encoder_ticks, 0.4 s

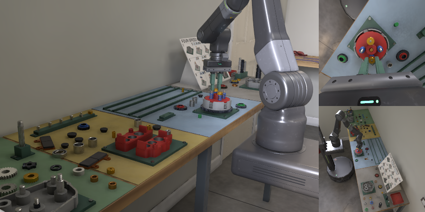R joints 30 32 95 0 52 -167, 412 -277 951, 0 0 -100, 68 73 0, 19. Torso joints 465. Base. Camera -184 1099 1283, 52 -81 -27, -84 -55 3
2387,2417,3133,2049,2641,151,19,465,0,0,2048

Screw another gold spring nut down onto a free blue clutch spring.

2386,2416,3133,2049,2641,649,0,465,0,0,2048
